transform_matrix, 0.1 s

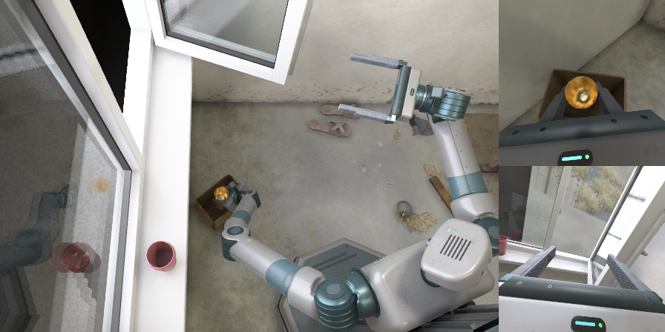R 561 27 1175, 60 80 -7, 79 -57 24, 128. L 675 339 216, 51 35 -79, 58 -82 0, 64. Camera 147 537 2049, 31 -19 -93, -38 -92 7
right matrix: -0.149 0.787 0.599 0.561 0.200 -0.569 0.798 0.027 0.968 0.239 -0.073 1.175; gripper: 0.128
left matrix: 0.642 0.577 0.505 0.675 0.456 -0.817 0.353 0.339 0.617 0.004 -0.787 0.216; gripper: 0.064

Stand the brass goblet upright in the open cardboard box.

right matrix: -0.150 0.787 0.598 0.561 0.199 -0.569 0.798 0.027 0.968 0.239 -0.071 1.175
left matrix: 0.643 0.576 0.504 0.674 0.456 -0.817 0.353 0.338 0.615 0.002 -0.788 0.177; gripper: 0.054
